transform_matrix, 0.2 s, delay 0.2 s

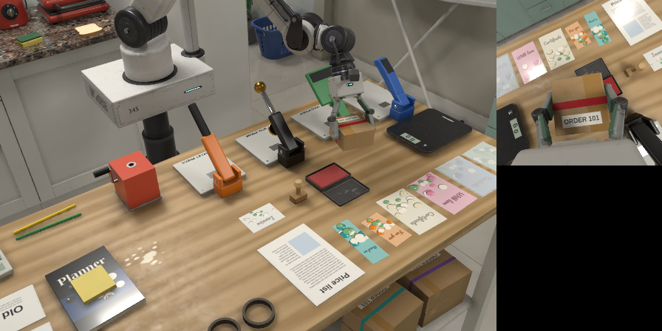R 782 248 138, 50 -17 -85, -31 -95 1, 91. Base. Camera 1580 -599 882, -68 43 -59, 56 82 -5
matrix: 0.808 -0.308 0.502 0.782 -0.256 -0.951 -0.171 0.248 0.531 0.010 -0.848 0.138; gripper: 0.091
base: 0.000 0.000 0.000

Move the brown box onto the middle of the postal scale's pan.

matrix: 0.837 -0.162 0.523 0.788 -0.133 -0.987 -0.091 0.393 0.531 0.007 -0.847 0.138; gripper: 0.089
